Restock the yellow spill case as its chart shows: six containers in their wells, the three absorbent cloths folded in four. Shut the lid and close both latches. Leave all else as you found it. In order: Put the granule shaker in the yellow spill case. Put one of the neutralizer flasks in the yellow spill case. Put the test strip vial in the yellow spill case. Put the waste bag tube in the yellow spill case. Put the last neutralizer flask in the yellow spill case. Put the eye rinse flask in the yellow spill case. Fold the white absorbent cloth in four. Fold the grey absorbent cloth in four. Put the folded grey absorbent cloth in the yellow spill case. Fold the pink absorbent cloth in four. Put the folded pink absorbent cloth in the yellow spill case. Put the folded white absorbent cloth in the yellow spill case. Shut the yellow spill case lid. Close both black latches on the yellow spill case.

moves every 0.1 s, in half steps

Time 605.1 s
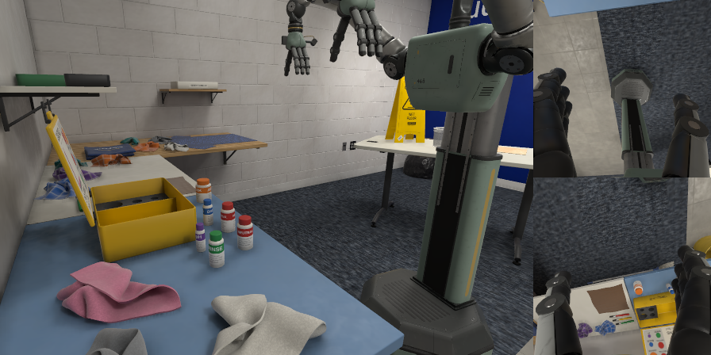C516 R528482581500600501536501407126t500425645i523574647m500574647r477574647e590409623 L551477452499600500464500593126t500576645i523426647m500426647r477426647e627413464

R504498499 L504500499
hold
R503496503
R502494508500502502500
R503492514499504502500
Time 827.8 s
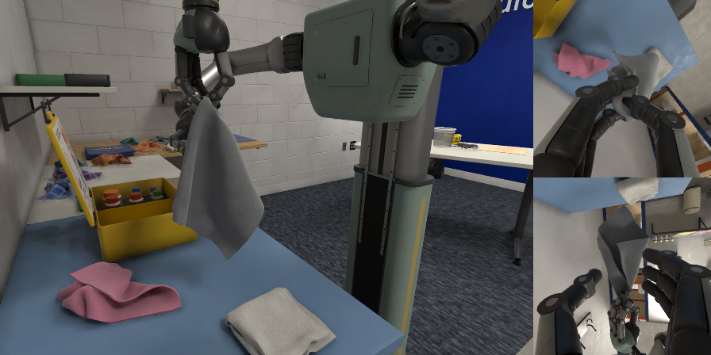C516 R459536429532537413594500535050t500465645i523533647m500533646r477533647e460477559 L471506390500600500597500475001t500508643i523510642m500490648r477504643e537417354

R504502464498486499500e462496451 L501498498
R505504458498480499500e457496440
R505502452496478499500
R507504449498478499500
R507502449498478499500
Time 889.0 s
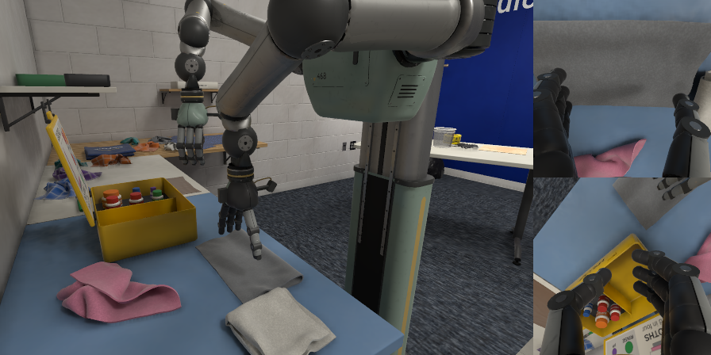C516 R451546454500600500492500400026t500477645i523520646m500521647r477521646e447439519 L485586413501600500551500414126t500575645i523426646m500426647r477426647e512479355

L503542505
L504538501
L502528500
L504518499
L504508499
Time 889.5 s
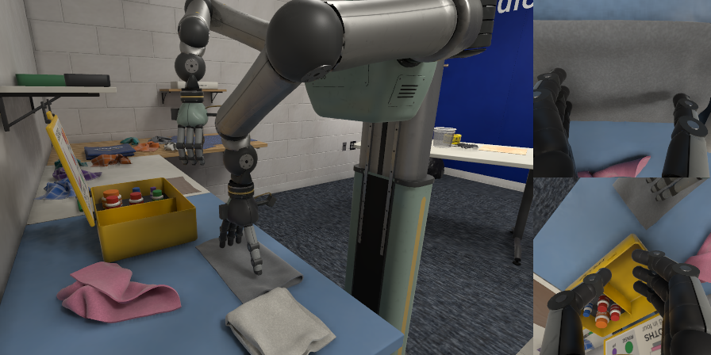C516 R451546454500600500492500400026t500477645i523520646m500521647r477521646e447439519 L485595413500600500551500414126t500576645i523426646m500426647r477426647e512485357

hold
hold
L502498500
hold
L502500500
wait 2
L502500500
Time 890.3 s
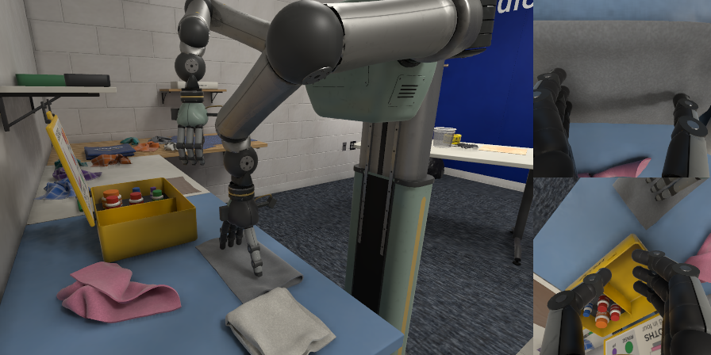C516 R451546454500600500492500400026t500477645i523520646m500521647r477521646e447439519 L485596413500600500551500414126t500576645i523426646m500426647r477426647e512486357

L502502500
hold
hold
hold
L504500499
L504504499
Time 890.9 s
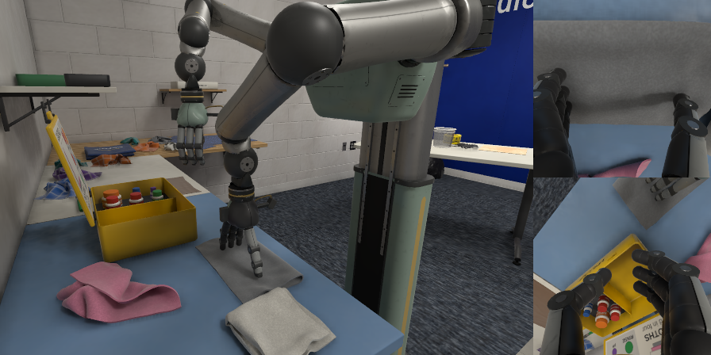C516 R451546454500600500492500400026t500477645i523520646m500521647r477521646e447439519 L485597413500600500551500414126t500576645i523426646m500426647r477426647e512486357

L502506500
L502504500
L502502500
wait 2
L502500500r500500499
L504500501
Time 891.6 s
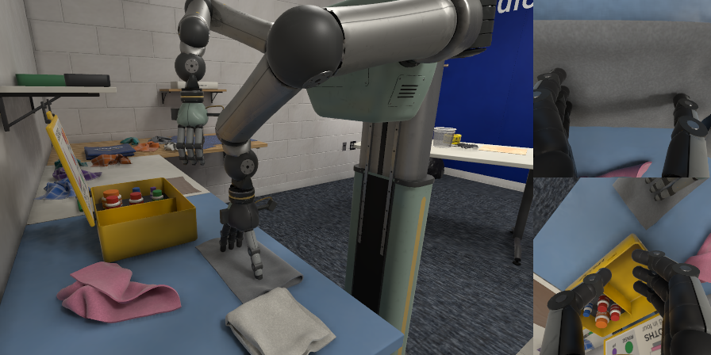C516 R451546454500600500492500400026t500477645i523520646m500521647r477521646e447439519 L485598413500600500551500414126t500576645i523426646m500426647r477426647e512487357

L509500502r500500499
L512500506
L512500506
L514498507r500500501
L514500507
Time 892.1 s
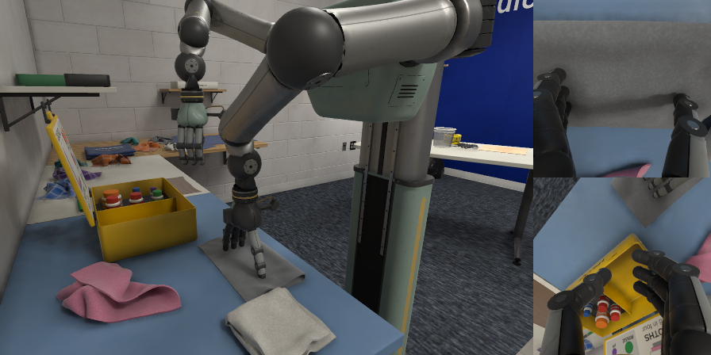C516 R451546454500600500492500400026t500477645i523520646m500521647r477521646e447439519 L487598415500600500551500414126t500576645i523426646m500426647r477425646e512488357

L514500505
L514500505
L514500505r500501500
L514500505
L509500504r500501500
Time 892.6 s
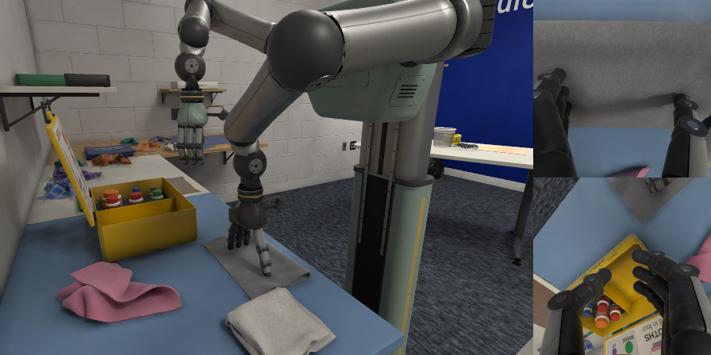C516 R451546454500600500492500400026t500477645i523520646m500521647r477521646e447439519 L490598416500600500551500414126t500576645i523426646m500426647r477426647e512488358

L507500503
Lm500500499
hold
hold
L502492500500498500500
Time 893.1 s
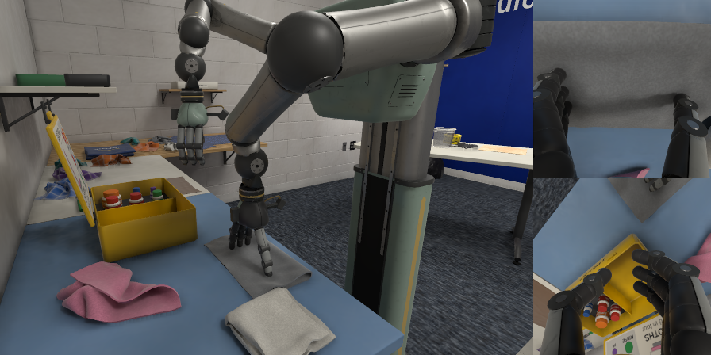C516 R451546454500600500492500400026t500477645i523520646m500521647r477521646e447439519 L490598417500600500551500414126t500576645i523426646m500426646r477426647e512489358

L502486500500496502500m500500501
L507482503500496502500
L514480505502496501500
L521484510
L526492513500498502500
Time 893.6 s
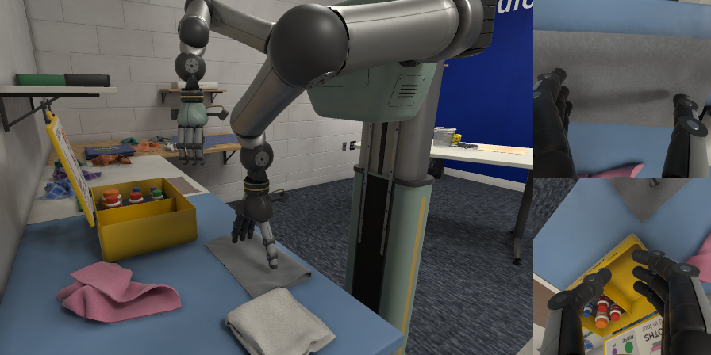C516 R451546454500600500492500400026t500477645i523520646m500521647r477521646e447439519 L493594418499600501554502416126t500576645i523426646m500426647r477426647e513487356

L526496516
L528498516
L528498514
L528500514
L526506513
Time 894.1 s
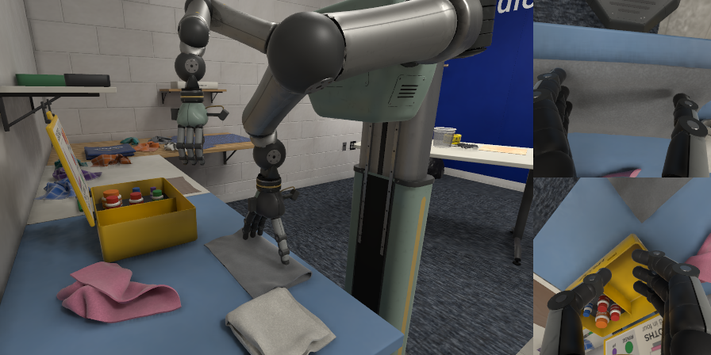C516 R451546454500600500492500400026t500477645i523520646m500521647r477521646e447439519 L500594422499600501554502416126t500576645i523426646m500426647r477426647e513489357

L519514510
L512516506
L504514501
L502508500
hold
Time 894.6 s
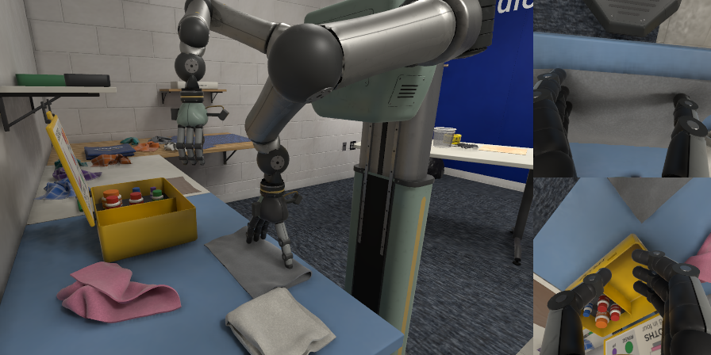C516 R451546454500600500492500400026t500477645i523520646m500521647r477521646e447439519 L502597424499600501554502416126t500576645i523426646m500426647r477426647e513492359

hold
L504498499
L506498501
L509498504
L512498506
L512498506
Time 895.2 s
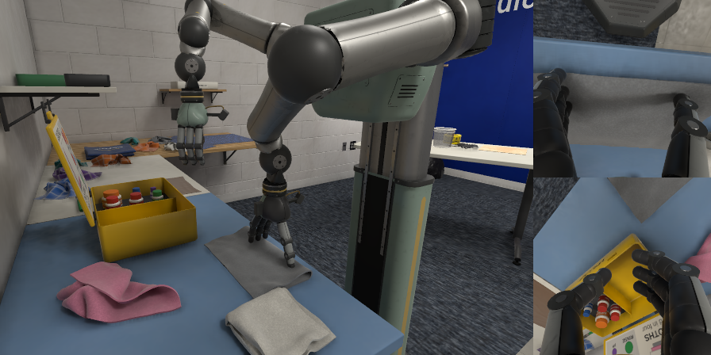C516 R451546454500600500492500400026t500477645i523520646m500521647r477521646e447439519 L503597424499600501554502416126t500576645i523426646m500426647r477426647e513492359

L511498504e497494503
L511498504
hold
L504498501
hold
hold
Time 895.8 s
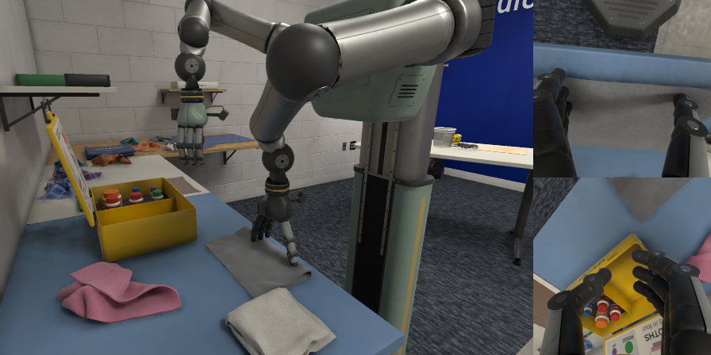C516 R451546454500600500492500400026t500477645i523520646m500521647r477521646e447439519 L505597425499600501554502416126t500576645i523426646m500426647r477426647e512492360

R505500497500502500500t500498500i500502500m500502499r500502500 L501488498500504500500t500498500i500502500m500502500r500502500
R507506494500506500500t500494500i500506500m500506499r500505500 L501478494500508498500t500495500i500506500m500506500r500505500
R508510490500510500500t500491500i500509500m500509500r500508500 L495466489500510498500t500492500i500509500m500508500r500508500
R509514486500514500500r500507500 L492458481500512498500t500490500i500510500m500509500r500510500
R510518483500516500500 L492466475498520499500t500490500i500510500m500510500r500510500
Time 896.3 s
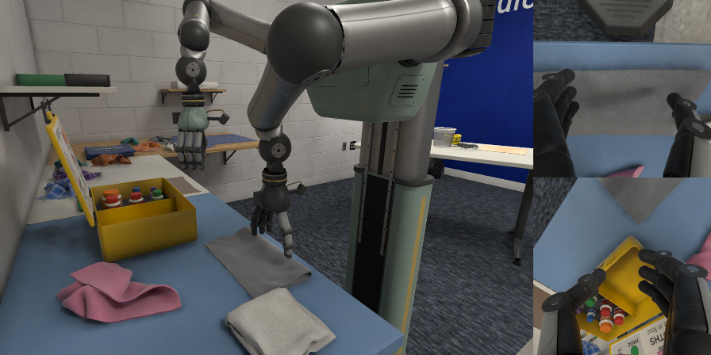C516 R452549452501600500484500401041t500470645i523529646m500529647r477529646e446440517 L503589422500600501546501411112t500566646i523438647m500436647r477437647e512486357

R512522481500518500500 L492478473498526500500t500492500i500510500m500510500r500510500
R514522480500518500500 L494488475500530500500t500493500i500511500m500510500r500510500
R514522482500518500500 L495492477500532500500t500494499i500511500m500510499r500511499
R512522483498518500500 L494494475500532500500t500493499i500511500m500510500r500511500
R512522483498518500500 L493494471500532500500t500493499i500511500m500511500r500511500
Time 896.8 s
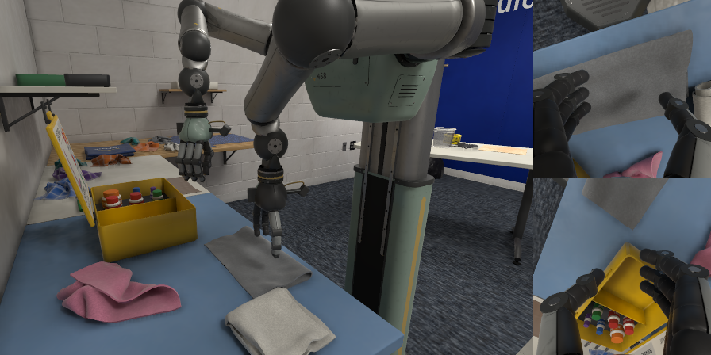C516 R455555447501600500467500406044t500468645i523530646m500530647r477530646e444445510 L501587415500600500519500402086t500555645i523454647m500452647r477453647e514481353

R512522481500518502500 L493494469500534500500t500492500i500511500m500511500r500511500e510474481
R514520480500520502500 L493494469500534500500t500491500i500512500m500511500r500511500e509476486
R514522482500520500500 L490494467500532500500t500490500i500510500m500511500r500511500
R511522485500518500500 L491496469500532500500t500490500i500505500m500505500r500505500
R511524485500518500500 L493494469500532500500t500490500i500503500m500505500r500504500
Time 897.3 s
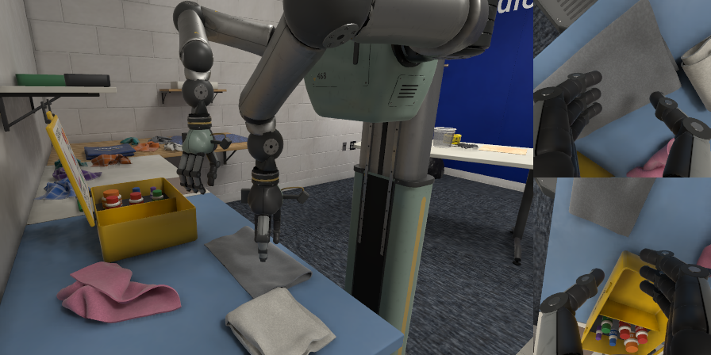C516 R457561442500600500451500413044t500468645i523530646m500530647r477530646e442449503 L498586407500600500487500401060t500543645i523467647m500466647r477467647e517475348

R512526483498518500500e496518474 L493494469500532500500t500490500i500502500
R512530483498516500500 L491494469500534500500t500499500i500501500m500501500r500501500
R512532483500516500500e494536475 L491494469500534500500t500492499i500506499m500506499r500506499
R511534485500516500500e492550483 L493494469500532500500t500498500i500501500m500501500r500501500
R511534487500516500500e494544483 L491496471500532500500t500495500
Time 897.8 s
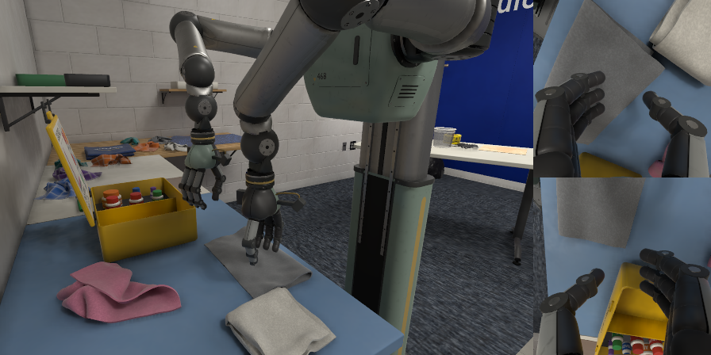C516 R460571438500600500438500422044t500468645i523530646m500530647r477530646e441457497 L495584398500600500457500410048t500535645i523471646m500470647r477470646e520471344

R509534488500518500500 L491494471500532500500t500494499i500501500m500502500r500502500
R509534488500518500500 L494496475500532500500t500498500i500499500m500499500r500499500
R509534488498516500500e497540488 L495498479500532500500
R510532489498516500500e497552497 L495500481500532500500m500499500
R506534492500514500500 L495504479500532500500i500499500
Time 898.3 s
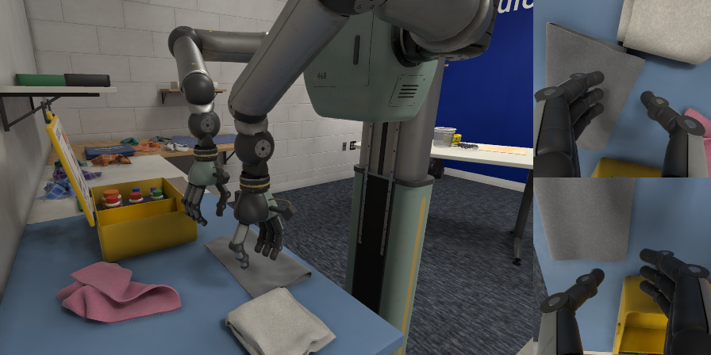C516 R462580434500600500426500433044t500468645i523530646m500530647r477530646e440468493 L493584392501600500432500427046t500533645i523470646m500469647r477469646e523468342

R505536495500510500500 L495512477500532500500
R503534495500506500500 L498518484502530500500
R504528499500506500500 L503520493500526500500e504526493
R502520501499506502500 L502516500500520502500
R502514500499504502500e500522502 L502512501500514502500
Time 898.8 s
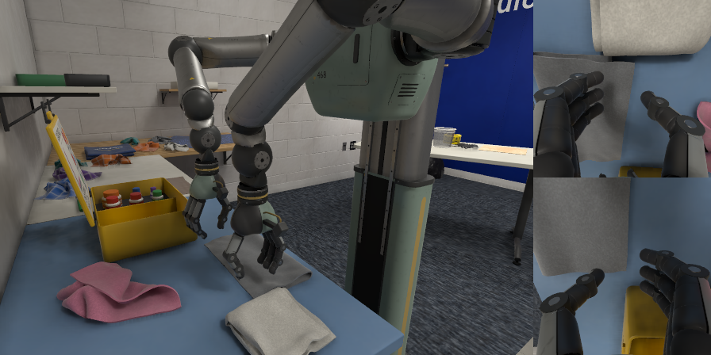C516 R462588434500600500422500437044t500468645i523530646m500530647r477530646e440475491 L492589389500600501416501445046t500533645i523469646m500469647r477469646e524471340

R502508501e501524504
Re500510502
hold
hold
R502504500 L502504500
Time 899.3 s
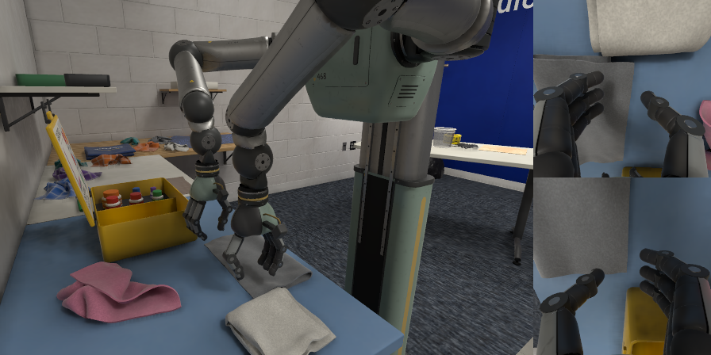C516 R462589434500600500422500438044t500468645i523530646m500530647r477530646e440477492 L492589389500600501416500447046t500533645i523469646m500469647r477469646e524472340

R502510500 L501510498
R502518501 L500518498
R502522501 L498522499
R500524500 L498524499
R500524500500500500500 L500522498e500526502
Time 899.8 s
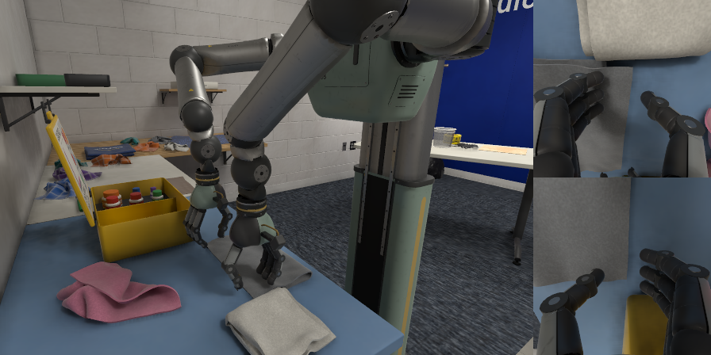C516 R462595434500600500422500438044t500468645i523530646m500530647r477530646e441481491 L491595388500600500416500446046t500533645i523469646m500469647r477469646e524475340

R502520501 L500518500e504530499
R502514501 L500512500498498500500e504528499
L500506500
L502500500500500500500
hold
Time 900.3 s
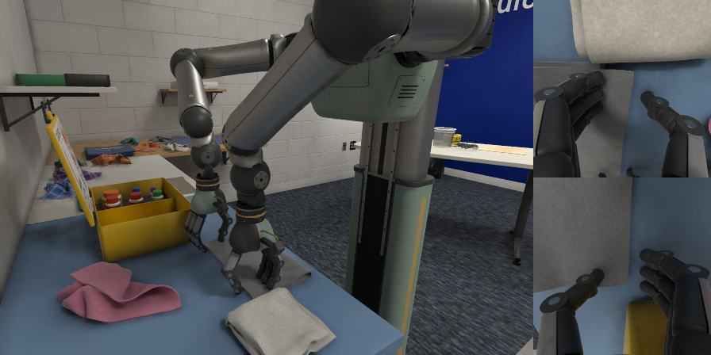C516 R462598434500600500422500438044t500468645i523530646m500530647r477530646e441483490 L491598388500600500416500446046t500533645i523469646m500469647r477469646e524480340

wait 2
R502500500 L502500500
R502502500 L502502500
R502504500 L502504501
R502504501 L502504501
R502504501
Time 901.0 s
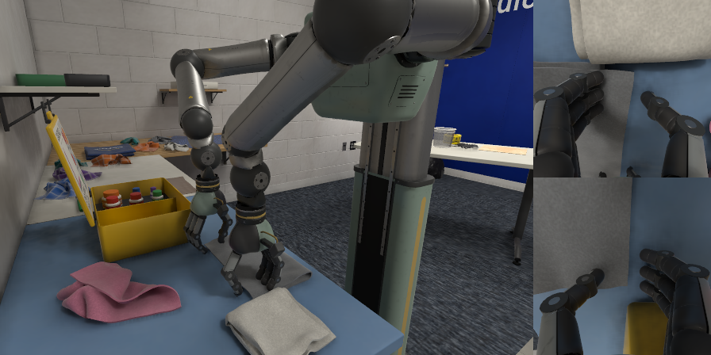C516 R462598434500600500422500438044t500468645i523530646m500530647r477530646e441484490 L491598388500600500416500446046t500533645i523469646m500469647r477469646e525481340

hold
R500502500 Lm500499500
R500502500
Li500499500
R500502502500500500500
hold
Li500499501
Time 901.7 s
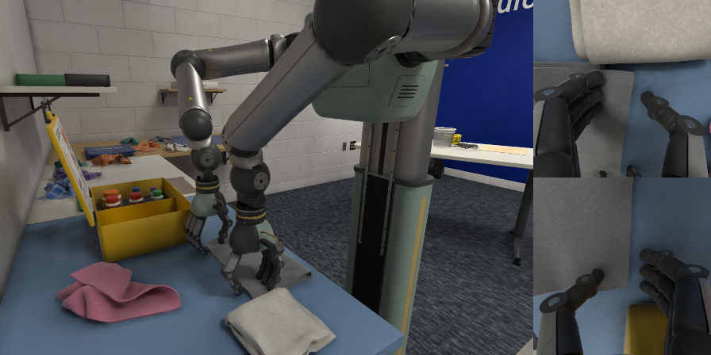C516 R462599434501600500422501438044t500468645i523530646m500530647r477530646e441484490 L491598388500600500416500446046t500533645i523469646m500469646r477469646e525481340

Rt500501500i500499500m500498500r500499500 Lt500498500i500501500m500501500r500501500
Rt500504500i500495500m500495500r500495500 Lt500495500i500505500m500505500r500504500
Rm500495500
Rt500504500i500496500m500495500r500495500 Lt500495500i500505500m500505500r500504500
R500500500t500504500i500496500m500495500r500496500 Lt500495500i500505500m500505500r500504500
Rt500504500i500496500m500495500r500496500 Lt500495500i500505500r500504500
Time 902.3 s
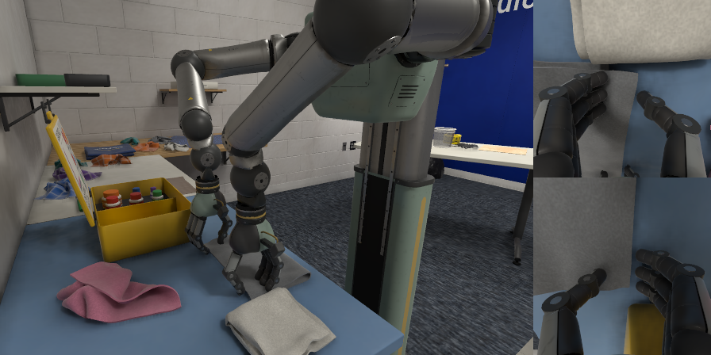C516 R462599434501600500422501438034t500472645i523524646m500523647r477524646e441484490 L491598388500600500416501446035t500527645i523475646m500474646r477473646e525481340

Rt500504500i500496500m500495500r500496500 L500502500t500495500i500504500m500504500r500504500
Rt500504500i500496500m500495500r500496500 Lt500495500i500504500m500504500r500504500
Rt500504500i500496500m500495500r500496500 Lt500495500i500504500m500504500r500504500
Rt500504500i500496500m500495500r500496500 L502504500t500495500i500504500m500504500r500504500
R500502500t500504500i500496500m500495500r500496500 Lt500495500i500504500m500504500r500504500
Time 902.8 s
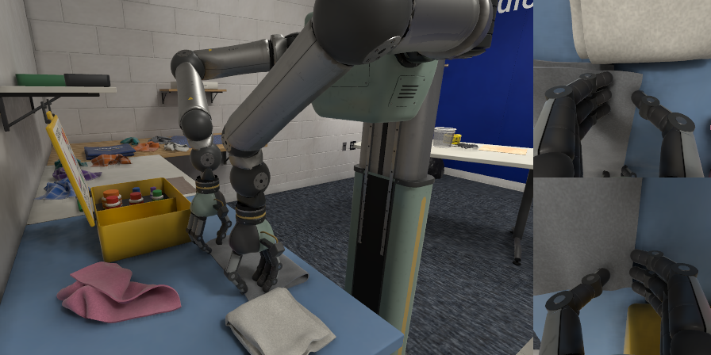C516 R462599434501600500422501438022t500476644i523518646m500516647r477518646e441484490 L491598388500600500416501446023t500520645i523480646m500480646r477479646e524481340

Rt500504500i500496500m500495500r500496500 Lt500495500i500504501m500504501r500504501
Rt500504500i500496500m500495500r500496500 L500502498t500495500i500504501m500504501
R500502500i500496500m500495499r500496500 Lt500495500i500505500m500504500r500504500
R500504500t500504500i500496500m500494499r500496500 Lt500495500i500506500m500505500r500505500
Ri500496500r500495500 Lt500495500i500506500m500505500r500505500
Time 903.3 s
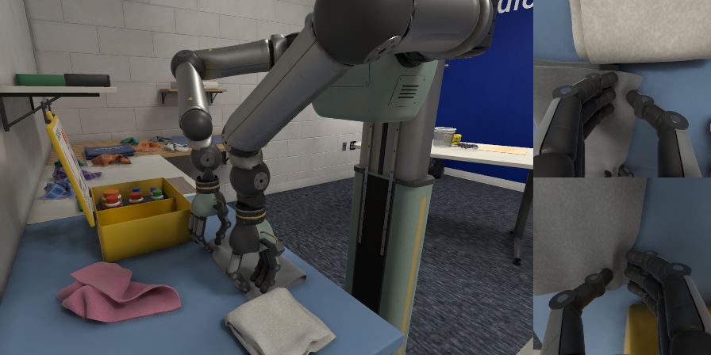C516 R462599434501600500422501438012t500480644i523513646m500509646r477513646e441484490 L491598388500600500416501446010t500513645i523487647m500485646r477484646e524481340

R500502500t500504500i500496500m500495500r500495500 Lt500495500i500505500m500505500r500504500
Ri500495500m500496500r500495500 Lt500495500i500506500m500505500r500504500
Rt500503501i500495500m500495500r500495500 Lt500495500i500505500m500505500r500504500
Rt500503501i500495500m500495500r500495500 Lt500494500i500505500m500505500r500504501
Rt500504501i500495500m500495500r500495500 Lt500494500i500506500m500501500r500504501
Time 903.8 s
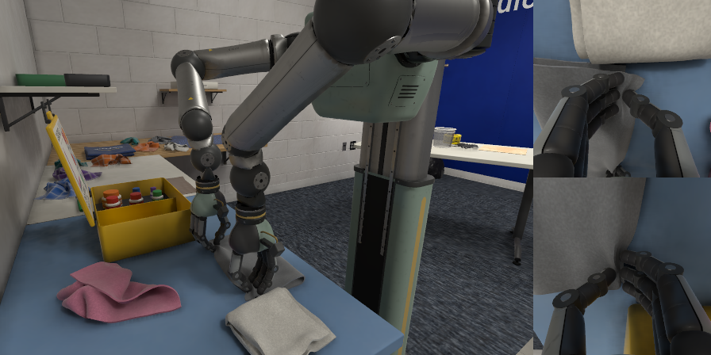C516 R462599434501600500422501438003t500484645i523506647m500504647r477505647e441484490 L491598388500600500416500446002t500509646i523494647m500490647r477490647e524481340

Rt500505500i500495500r500495500 Lt500498499i500506500r500505500
Rt500501500i500497500m500498499r500498500 L502504500r500506499
R500502500t500509497i500496498m500493497r500496498 Lr500506499
Rt500517493i500492496m500489495r500492496 Lr500506500
Rt500522489i500489494m500486493r500490494 L502502500t500497499r500503500
